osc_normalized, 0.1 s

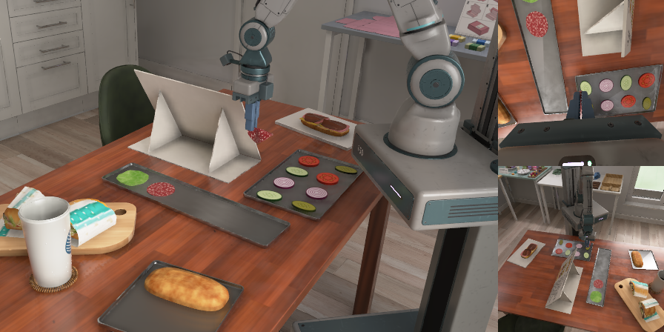R 418 -173 193, 1 0 -100, -70 -71 0, 3. Base. Camera 700 1059 717, -20 -87 -45, -98 20 5

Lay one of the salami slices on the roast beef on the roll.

[-0.132, -0.056, -0.015, 0.000, 0.000, 0.000, 0.93, 0.000, 0.000, 0.000]
